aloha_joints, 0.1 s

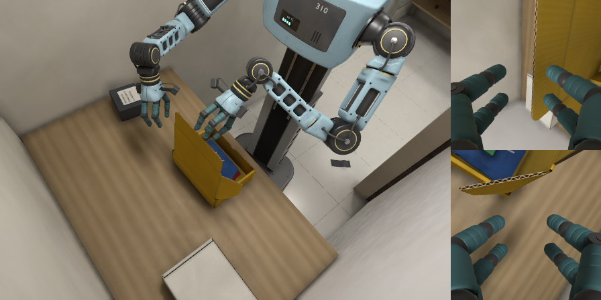R joints 20 31 -17 95 51 -89 -5, 510 -216 249, 17 35 -92, 88 37 31, 43, tips 18 -30 131, 19 30 131, -19 30 131, -19 -30 131. L joints 39 14 -61 115 2 -94 56, 499 -14 378, 73 -11 -67, -66 10 -74, 41, tips 19 29 131, 19 -28 131, -19 -28 131, -19 29 131. Torso joints 922. Base. Camera 902 279 1129, -45 -25 -86, -65 75 12
[0.680, 0.246, -1.062, 2.015, 0.035, -1.633, 0.984, 0.37, 0.019, 0.029, 0.131, 0.019, -0.028, 0.131, -0.019, -0.028, 0.131, -0.019, 0.029, 0.131, 0.357, 0.538, -0.301, 1.666, 0.898, -1.551, -0.088, 0.39, 0.018, -0.030, 0.131, 0.019, 0.030, 0.131, -0.019, 0.030, 0.131, -0.019, -0.030, 0.131, 0.922, 0.000, 0.000, 0.000]

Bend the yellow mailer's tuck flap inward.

[0.638, 0.258, -1.091, 1.918, -0.007, -1.507, 1.007, 0.37, 0.019, 0.029, 0.131, 0.019, -0.029, 0.131, -0.019, -0.029, 0.131, -0.019, 0.029, 0.131, 0.357, 0.537, -0.301, 1.665, 0.898, -1.551, -0.088, 0.39, 0.018, -0.030, 0.131, 0.019, 0.030, 0.131, -0.019, 0.030, 0.131, -0.019, -0.030, 0.131, 0.922, 0.000, 0.000, 0.000]
